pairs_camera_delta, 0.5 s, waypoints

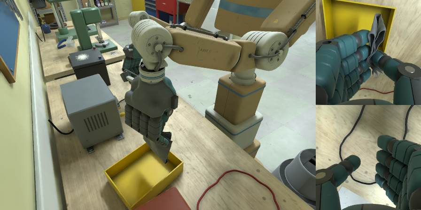R -84 -135 930, 0 92 40, -86 -20 47, 30, tips 0 -29 180, 43 26 183, 14 26 183, -14 26 183, -43 26 183. L -11 76 546, 1 79 61, 65 -47 60, 0, tips 0 18 180, 43 -5 184, 14 -5 184, -14 -5 184, -43 -5 184. Camera 1514, -6 -78 -63

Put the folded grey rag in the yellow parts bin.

R: position x=+0 y=+0 z=+0 grip=+1 thumb thumb_x=+0 thumb_y=-1 thumb_z=+0 index index_x=+0 index_y=+0 index_z=+0 middle middle_x=+0 middle_y=+0 middle_z=+0 ring ring_x=+0 ring_y=+0 ring_z=+0 little little_x=+0 little_y=+0 little_z=+0 | L: position x=-10 y=+3 z=-4 rotation rx=+0.5 ry=+46.6 rz=+35.3 grip=+1 thumb thumb_x=+0 thumb_y=-8 thumb_z=-3 index index_x=+0 index_y=+4 index_z=-2 middle middle_x=+0 middle_y=+4 middle_z=-2 ring ring_x=+0 ring_y=+4 ring_z=-2 little little_x=+0 little_y=+4 little_z=-2
